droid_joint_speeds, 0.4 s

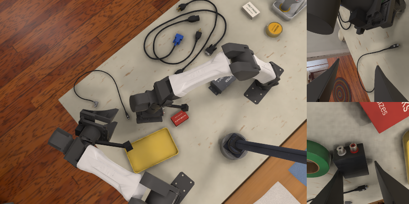R joints 57 37 79 41 92 7, 324 99 18, 24 30 -92, -76 65 1, 56. L joints -12 4 105 53 36 19, 383 219 175, 34 -75 -56, -20 53 -83, 62. Camera 118 254 1070, 22 -17 -96, -76 -65 -5

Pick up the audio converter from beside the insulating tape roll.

[0.00, 0.01, 0.00, 0.00, 0.00, 0.00, 0.53, 0.00, 0.00, 0.00, 0.00, 0.00, 0.00, 0.17]
